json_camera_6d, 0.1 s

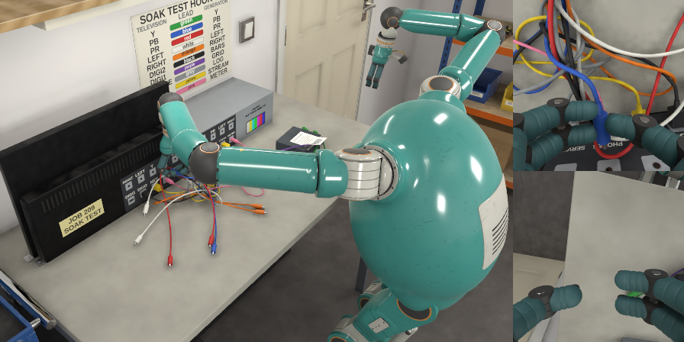R 405 -299 1709, -10 78 61, -42 52 -74, 26, tips 0 -22 130, 12 21 131, -12 21 130. L -235 8 1474, -3 79 61, -78 37 -51, 5, tips 0 14 130, 12 -9 130, -12 -8 132. Base. Camera 1785, 1 -82 -57
{"right": {"position": [0.405, -0.299, 1.709], "rotation": [0.903, 0.330, -0.276, -0.419, 0.524, -0.742], "gripper": 0.026, "thumb": [0.000, -0.022, 0.130], "index": [0.012, 0.021, 0.131], "middle": [-0.012, 0.021, 0.130]}, "left": {"position": [-0.235, 0.008, 1.474], "rotation": [0.629, 0.491, -0.603, -0.777, 0.371, -0.508], "gripper": 0.005, "thumb": [0.000, 0.014, 0.130], "index": [0.012, -0.009, 0.130], "middle": [-0.012, -0.008, 0.132]}, "base": [0.000, 0.000, 0.000]}

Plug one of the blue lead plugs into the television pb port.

{"right": {"position": [0.405, -0.299, 1.709], "rotation": [0.903, 0.330, -0.276, -0.419, 0.524, -0.742], "gripper": 0.026, "thumb": [0.000, -0.022, 0.130], "index": [0.012, 0.021, 0.130], "middle": [-0.012, 0.021, 0.130]}, "left": {"position": [-0.235, 0.008, 1.474], "rotation": [0.628, 0.491, -0.603, -0.777, 0.371, -0.508], "gripper": 0.000, "thumb": [0.000, 0.000, 0.121], "index": [0.012, 0.000, 0.125], "middle": [-0.012, 0.005, 0.124]}, "base": [0.000, 0.000, 0.000]}
